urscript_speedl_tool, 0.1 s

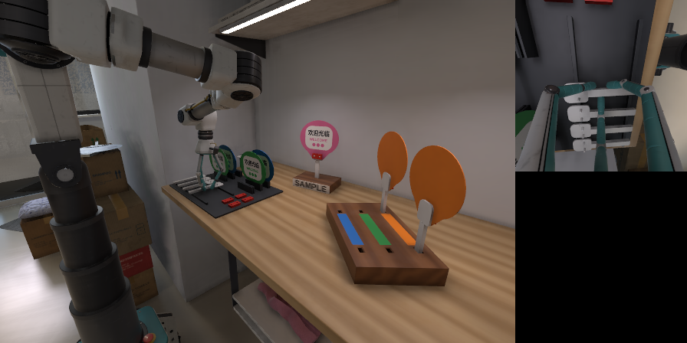R -227 364 929, -7 100 -5, -98 -7 -17, 25, tips 0 -18 199, 17 9 199, -16 9 200. Base. Camera 1209, -1 31 95, 100 4 0

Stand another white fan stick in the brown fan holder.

speedl(in_tool([0.000, 0.000, 0.000, 0.00, 0.00, 0.00]), a=5)
rq_move(232)
set_thumb([0.000, 0.061, -0.010])
set_index([-0.072, -0.035, -0.020])
set_middle([0.072, -0.034, -0.020])
set_base([0.000, 0.000, 0.00])
